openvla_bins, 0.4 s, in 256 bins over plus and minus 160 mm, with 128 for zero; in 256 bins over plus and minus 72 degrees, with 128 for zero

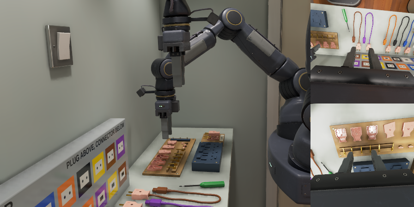R 41 103 1116, 6 98 18, 25 -19 95, 43. L 59 -55 798, 6 98 18, -25 19 -95, 30. Base. Camera 417, -5 -98 -18

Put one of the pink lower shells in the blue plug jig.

92 178 96 128 128 128 100 128 128 128 128 128 128 69 128 128 128
